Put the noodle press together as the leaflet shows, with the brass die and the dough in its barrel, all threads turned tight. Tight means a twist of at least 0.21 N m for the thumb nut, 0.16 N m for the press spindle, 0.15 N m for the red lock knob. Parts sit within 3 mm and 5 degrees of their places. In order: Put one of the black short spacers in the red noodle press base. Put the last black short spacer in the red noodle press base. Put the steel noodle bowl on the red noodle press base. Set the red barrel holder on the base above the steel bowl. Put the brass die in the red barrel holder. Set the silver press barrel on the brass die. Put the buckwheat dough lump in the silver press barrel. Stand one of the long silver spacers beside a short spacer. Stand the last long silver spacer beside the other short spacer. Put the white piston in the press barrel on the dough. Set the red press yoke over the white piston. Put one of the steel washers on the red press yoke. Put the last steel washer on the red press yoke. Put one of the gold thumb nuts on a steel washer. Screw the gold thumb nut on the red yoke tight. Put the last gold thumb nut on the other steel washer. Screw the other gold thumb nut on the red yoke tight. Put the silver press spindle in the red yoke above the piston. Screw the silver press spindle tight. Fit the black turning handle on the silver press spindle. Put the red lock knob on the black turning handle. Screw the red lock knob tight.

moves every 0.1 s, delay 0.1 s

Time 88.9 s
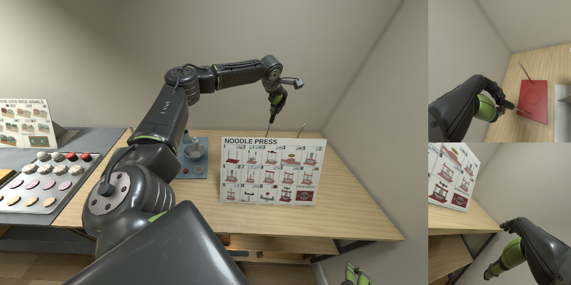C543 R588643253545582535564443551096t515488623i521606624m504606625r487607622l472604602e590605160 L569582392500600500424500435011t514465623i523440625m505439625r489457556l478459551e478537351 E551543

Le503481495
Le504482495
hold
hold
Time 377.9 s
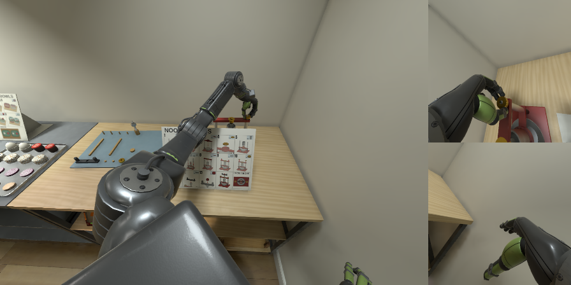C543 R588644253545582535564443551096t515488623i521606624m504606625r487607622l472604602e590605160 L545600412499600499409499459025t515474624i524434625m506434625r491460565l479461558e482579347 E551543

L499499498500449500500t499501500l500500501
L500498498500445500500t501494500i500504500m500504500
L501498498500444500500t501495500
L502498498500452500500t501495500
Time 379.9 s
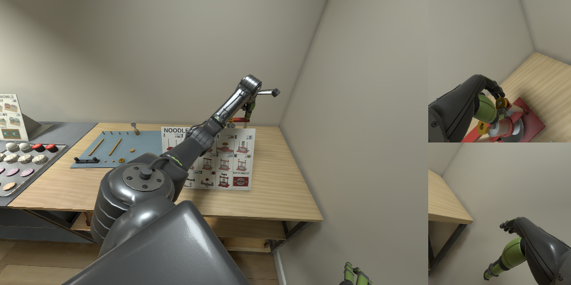C543 R588644253545582535564443551096t515488623i521606624m504606625r487607622l472604602e590605161 L545600412499600499460499408020t517471624i523437625m506434625r490460564l479461558e483585345 E551543

L498498501500554499500t498496499i500501500m500501500r500500501l500500501
L499498501500552499500t497503500i500499500m500499500r500500502
L500497501500522499500t497504500i500497500m500496500r500500502e509490502
L500498500500478499500t497504500i500496500l500500501e505515494
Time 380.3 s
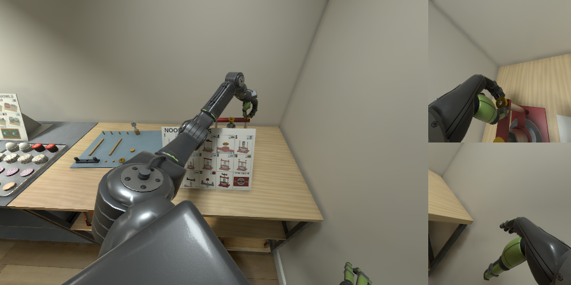C543 R588644253545582535564443551096t515488623i521606624m504606625r487607622l472604602e591605161 L545600412499600500409499459023t518473624i523435625m506434625r490460565l479461558e483580347 E551543

L499499499500453500500m500497501
L499498498500446500500t498500500i500501500m500501501r500500501
L501498497500444500500i500504500m500504500
L502499498500446501500m500505500
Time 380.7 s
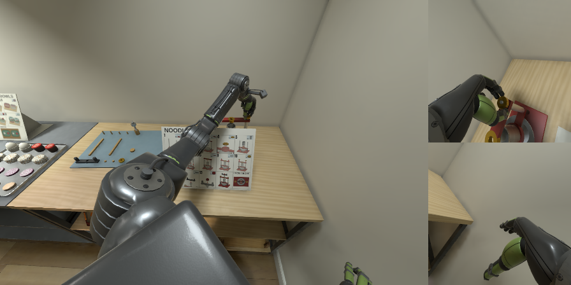C543 R588644253546582535564443551096t515488623i521606624m504606625r487607622l472604602e591605160 L545600412500600499465499406027t515475624i523434625m506432625r490460566l478461559e487587343 E551543

L501498499501478501500t500496499i500499500m500501499
L500498499500521501500t501490498i500501499m500502499r500500498l501500499
L498499499500547501500t501484497i499505499m500506498r500500497l501500497
L497498499500555500500t501483496i499507499m500507498r500500498l501500498
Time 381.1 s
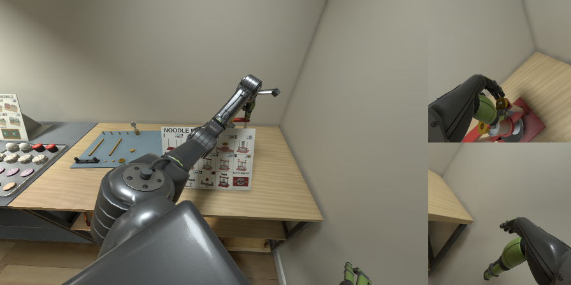C543 R588644253545582535564443551096t515488623i521606624m504606625r487607622l472604602e590605161 L545600412499600499463499407022t516472624i523436624m506435625r490460565l479461558e485587344 E551543

L498498501500555499500t500488497i500504499m500505498r500500499
L499499502500553499500t498497499i500499500m500501500r500500501l500500501
L499498501500526499500t497504500i500495500m500496500r500500502l500500502
L499498500500484499500t496505500i500494500m500495500
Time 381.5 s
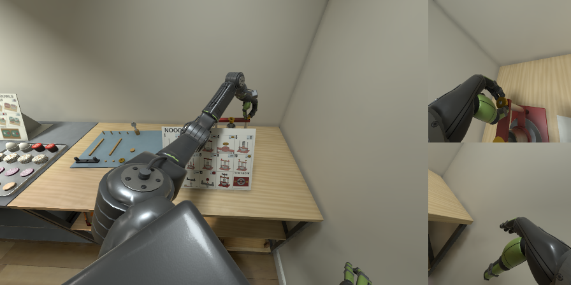C543 R588644253545582535564443551096t515488623i521606624m504606625r487607622l472604602e591605161 L545600412499600500409499458022t518472624i524435625m506435625r490460564l479461557e484580347 E551543

L500499499500456500500t496504500m500496500l500500502
L500499498500447500500t498503500
L501498497500445500500t500495500i500503500m500504500
L502498498500445500500
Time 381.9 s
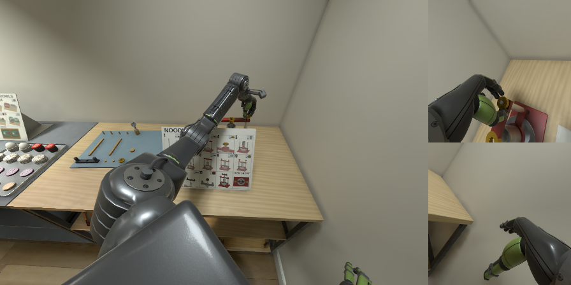C543 R588644253546582535564443551096t515488623i521606624m504606625r487607622l472604602e591605160 L545600412500600499451499413031t515477624i524430625m506430625r490460566l479461560e485586344 E551543

Lm500504500
L501498499500513501500t500501500i500503501m500503501
L498499499500545501500t501497499i500500501m500501500
L497499499500555500500t501489497i499503499m500503498r500499498l500500498
